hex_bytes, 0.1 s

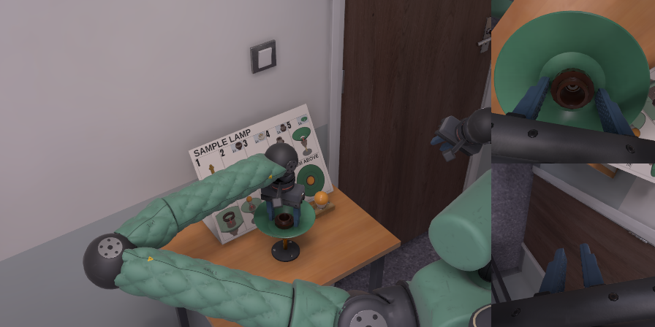R 465 933 1247, -26 71 66, -80 -54 27, 20. L 29 1089 1149, 1 100 0, -91 1 41, 64. Camera 1220, -4 61 79, 100 7 0

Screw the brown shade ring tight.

800800800800800800D1380080080080680054C6BF
